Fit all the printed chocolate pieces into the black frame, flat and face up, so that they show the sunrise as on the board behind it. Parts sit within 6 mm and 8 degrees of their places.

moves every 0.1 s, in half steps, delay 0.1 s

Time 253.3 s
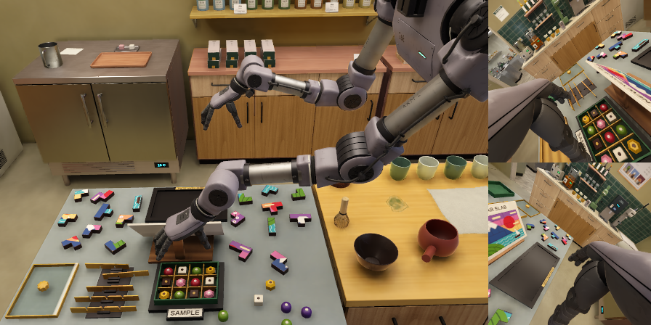C535 R482664544500600500400500498096t515488623i526605624m505606625r484606622l460602603e585631535 L462687427500600500600500502096t515512623i526395624m505394625r484394622l460398603e564620428

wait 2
Rr501490501l500498501
Rr504458494l505476507
Rr505437467l511447495
Rr503451447l512441467
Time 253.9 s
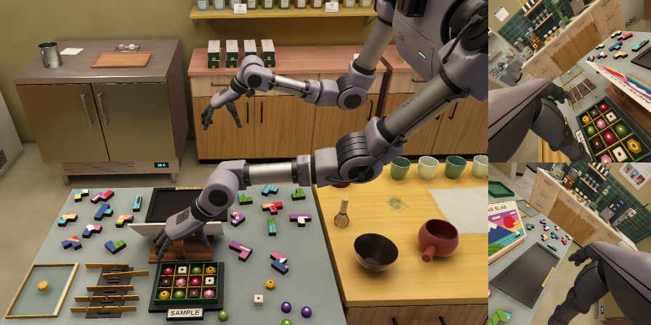C535 R482664544500600500400500498096t515488623i526605624m505606625r488560612l467572609e585631535 L462687427500600500600500502096t515512623i526395624m505394625r484394622l460398603e564620428

Rr501480455l507464454
Rl501492468
Rr500501493l499502486
Rl500501494
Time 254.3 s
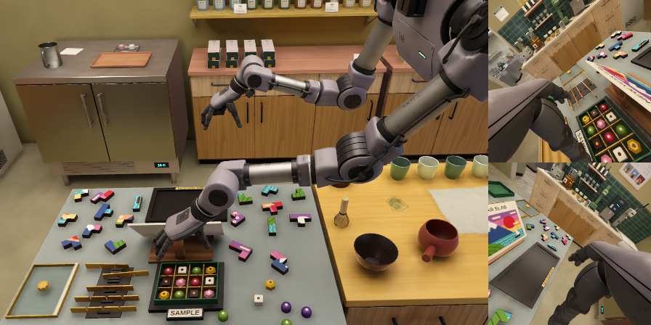C535 R482664544500600500400500498096t515488623i526605624m505606625r489540567l473538563e585631535 L462687427500600500600500502096t515512623i526395624m505394625r484394622l460398603e564620428

R507500492500492500500t500504501i500497501m500496500r500500499 L502496486500498500500
R517502482500480500500t500507501i499493501m500493500 L505490466500494500500
R533510470500462500500t500509501i499490501m500490500 L511482439502488499500
R544520459500446500500t500510500i499490500m500490500 L515472418503484500500
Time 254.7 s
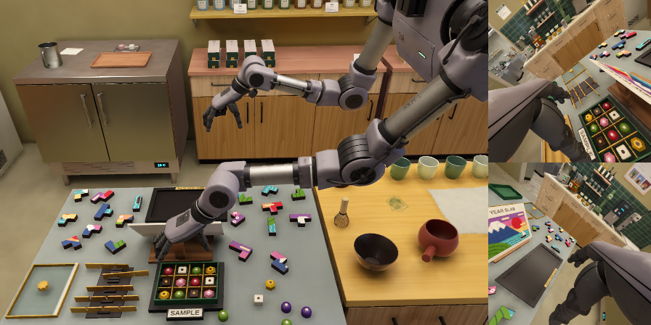C535 R486665541500600500401500484088t515495624i525597626m505599625r489540566l473537560e588631536 L462685421500600500600500506096t515512623i526395624m505394625r484394622l460398603e566622426

R552530450500438500500t500510500i499491500m500490500 L522464410503484500500
R553544447499436498500t500510500i499491500m500489500 L525458411503486500500
R554558446499432498500t500510500i499490500m500489500 L528454415503486500500
R553570447498432501500t500511500i499490500m500489500 L531452421503488500500
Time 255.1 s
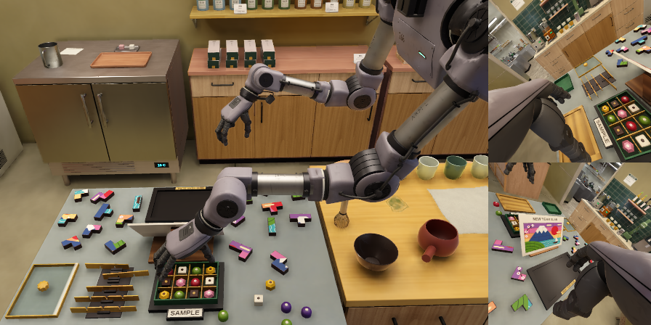C535 R496673531500600501418500443062t515508624i524585626m505585625r489540566l473537560e594632537 L468677403499600503599500517096t515512623i526395624m505394625r484394622l460398603e572627416

R547568456498444501500t500511500i499490500m500490500 L533450432503490500500
R534554469499460498500t500509500i500496500m500495500 L535448438503494500500
R518532481499476498500t500503500i500495500m500495500 L539444445501496502500
Rt500502500 L539442452501498502500
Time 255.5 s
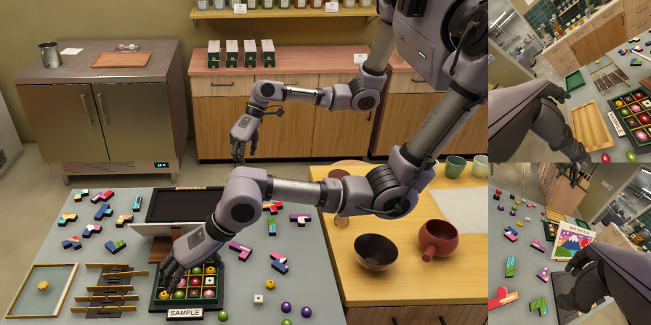C535 R504684524500600500440500420042t515519624i523576626m505576625r489540566l473537560e596632535 L475666390498600505598501522096t515512623i526395624m505394625r484394622l460398603e579630407

Rl500500499 L544442459
Rt500507499i500495499m500496499r500500498l500500498 L546440465503502500500
Rt500499500i500499500m500499500r500500501l500501500 L547438472501504502500
Rt500499500i500501500m500501500r500500501l500500501 L551438478500506500500
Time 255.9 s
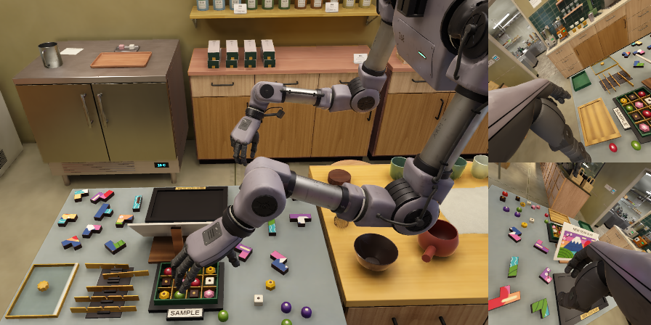C535 R504684524500600500440500420034t515522624i523571625m505571625r489540565l473538559e595632535 L484653382497600505598502521096t515512623i526395624m505394625r484394622l460398603e586631397

Rt500498500 L552440486500506500500
R500500500 L556438490499508498500
L560440497498512497500
L561442501496514498500
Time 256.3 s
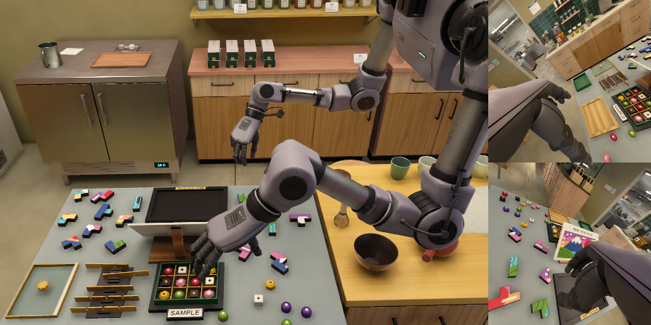C535 R504685524500600500440500420038t515520624i523573626m505573625r489540566l473537560e595632535 L496641380497600504599502515096t515512623i526395624m505394625r484394622l460398603e593631388

L565444506496514498500
L566446510495516496500
L558454511496514495500
L543468510498510497500
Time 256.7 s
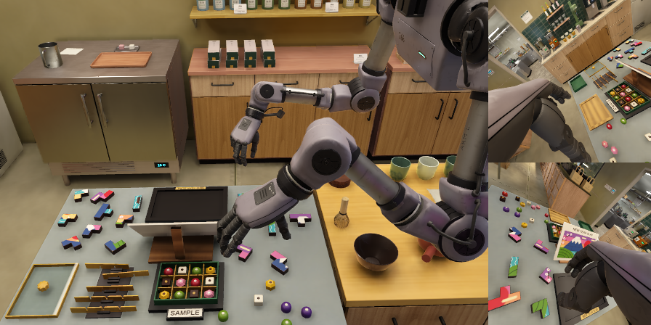C535 R504685524500600500440500420038t515520624i523573626m505573625r489540566l473537560e595632535 L509630382499600501600501505096t515512623i526395624m505394625r484394622l460398603e600629379

L525484506498506497500
L510492503
hold
hold
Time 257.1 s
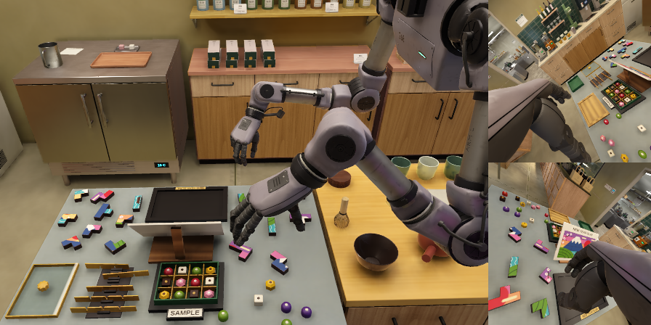C535 R504684524500600500440500420038t515520624i523573626m505573625r489540566l473537560e595632535 L512627382500600499600500502096t515512623i526395624m505394625r484394622l460398603e601628377

hold
B499499502
B498496506
B496492511
B494487518
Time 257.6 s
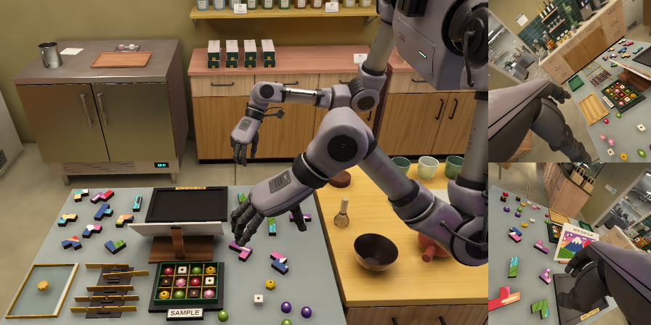C535 R504685523500600500441500419038t515520624i523573626m505573625r489540566l473537560e595632536 L514627382500600500600500504096t515512623i526395624m505394625r484394622l460398603e603628378

B491483524
B489479530
B488475536
B486470542
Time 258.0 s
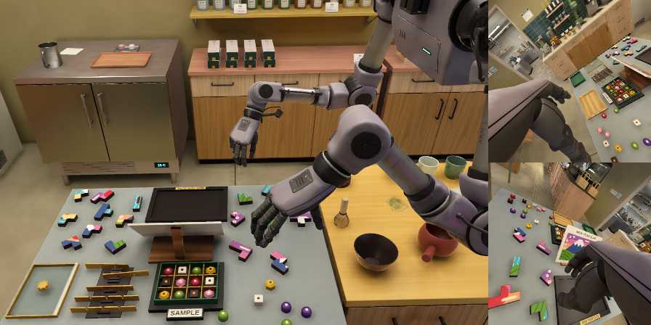C535 R503685522500600500448500414038t515520624i523573626m505573625r489540566l473537560e593632543 L525627383500600500599500512096t515512623i526395624m505394625r484394622l460398603e614628386

B484466547
B482462552
B482459557
B480456562
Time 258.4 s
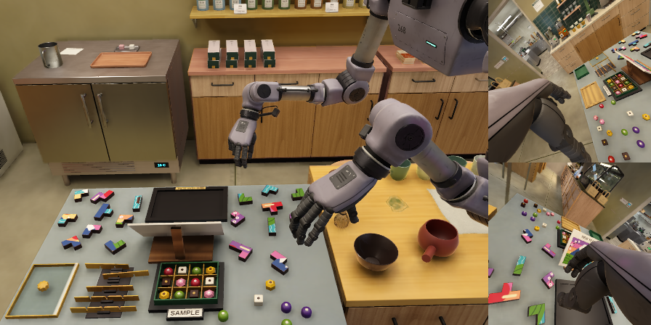C535 R502685521500600500461500408038t515520624i523573626m505573625r489540566l473537560e588632554 L544627386500600500597500526096t515512623i526395624m505394625r484394622l460398603e632628401

B479453567
B478450570
B477446575
B475444578
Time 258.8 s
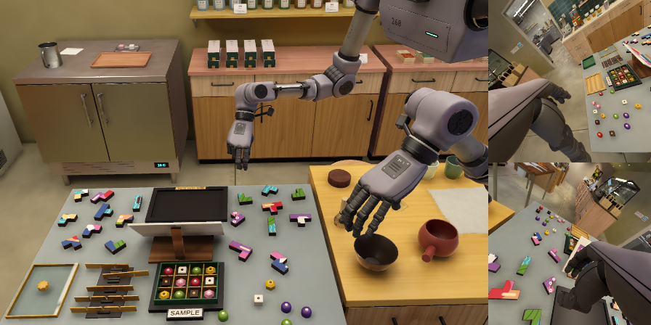C535 R501685518500600500480500402038t515520624i523573626m505573625r489540566l473537560e579632567 L569627394500600500590500545096t515512623i526395624m505394625r484394622l460398603e652628426

B474442581
B474441583
B474437587
R498500501 B473436589
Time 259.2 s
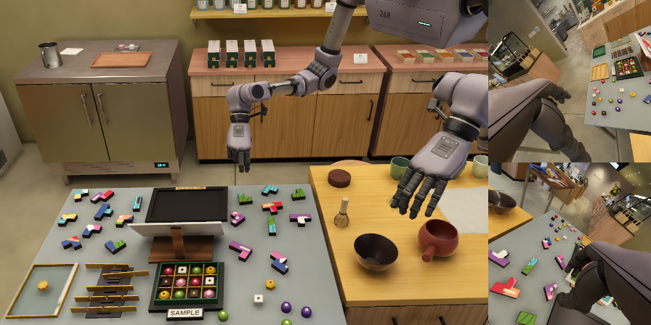C535 R501685514500600500504500400038t515520624i523573626m505573625r489540566l473537560e565632581 L596627410500600500577500564096t515512623i526395624m505394625r484394622l460398603e669628461

B472435590
B472434591
B473434590
B473434591
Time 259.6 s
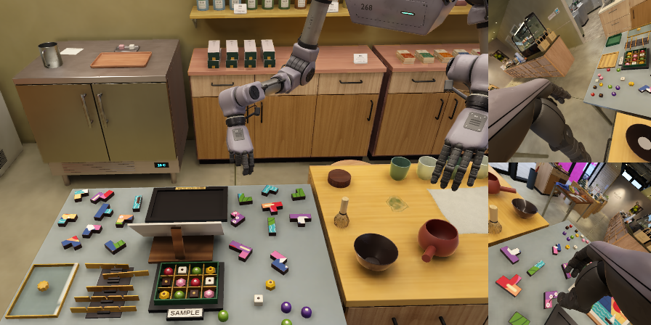C535 R502685511500600500529500404038t515520624i523573626m505573625r489540566l473537560e547632591 L620627434500600500558500582096t515512623i526395624m505394625r484394622l460398603e678628502

B472434592
B472435590
B472436589
B473436589
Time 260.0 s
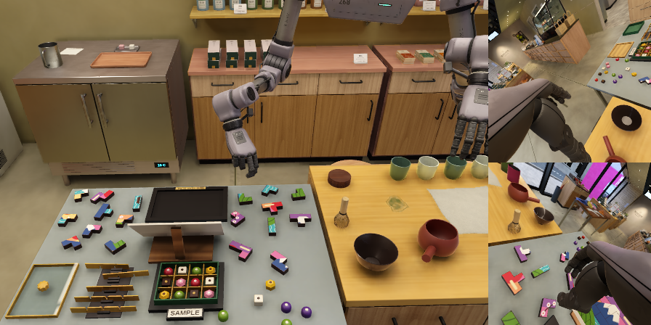C535 R503685507500600500553500415038t515520624i523573626m505573625r489540566l473537560e526632597 L637627464500600500535500594096t515512623i526395624m505394625r484394622l460398603e676628544

B473437587
B475440583
B475442582
B476444578
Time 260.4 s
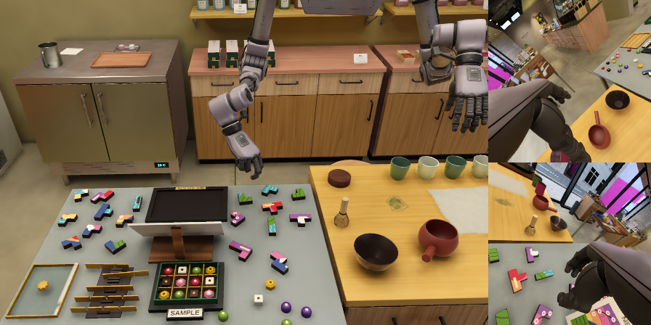C535 R505685505500600500572500430038t515520624i523573626m505573625r489540566l473537560e506632597 L646627494500600500511500599096t515512623i526395624m505394625r484394622l460398603e664628582

B476446575
B477449571
B478453567
B480456562
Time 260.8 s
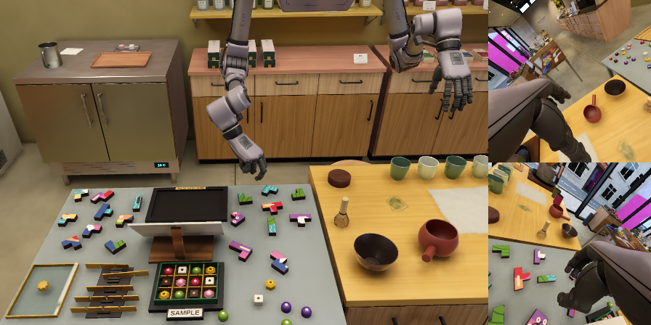C535 R508685503500600500584500446038t515520624i523573626m505573625r489540566l473537560e489632593 L648627522500600500491500600096t515512623i526395624m505394625r484394622l460398603e647628611

B481459558
B483463552
B484466547
B486470542
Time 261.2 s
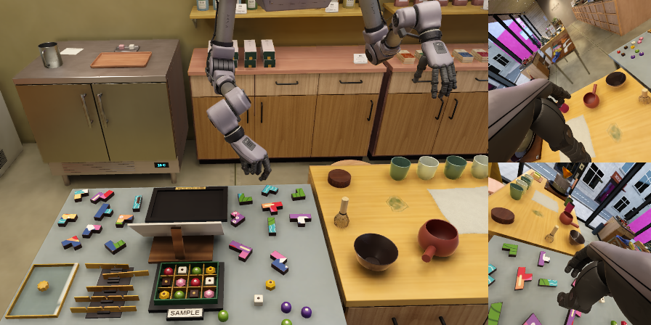C535 R509685502500600500592500460038t515520624i523573626m505573625r489540566l473537560e478632588 L645627542500600500475500597096t515512623i526395624m505394625r484394622l460398603e631628630

B487474537
B489478532
B491482525
L500500500 B494486519
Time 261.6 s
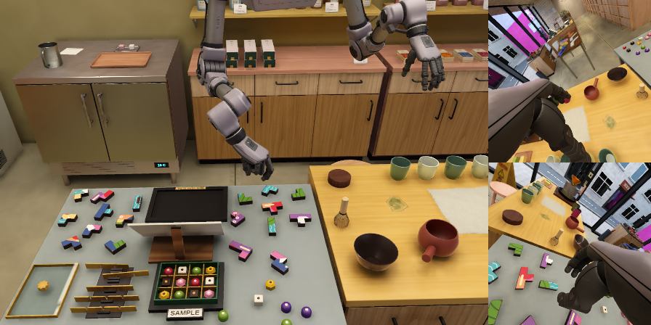C535 R511685501500600500595500469038t515520624i523573626m505573625r489540566l473537560e471632585 L642627554500600500466500594096t515512623i526395624m505394625r484394622l460398603e619628640

B496491513
B498496507
hold
hold
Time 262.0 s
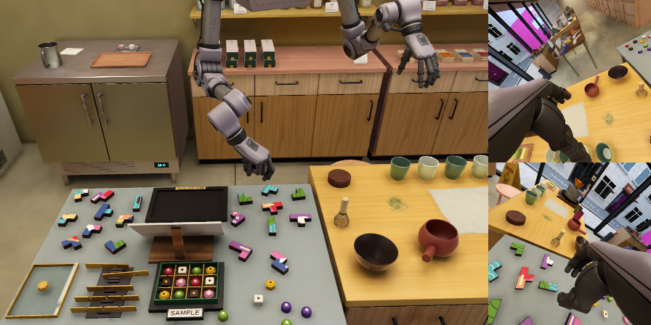C535 R511685501500600500596500471038t515520624i523573626m505573625r489540566l473537560e469632583 L641627557500600500464500593096t515512623i526395624m505394625r484394622l460398603e616628642

hold
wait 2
R500508500e500508500 L500508500e500508500
R500522500e500522500 L500522500e500522500
R500538500e500538500 L500538500e500538500
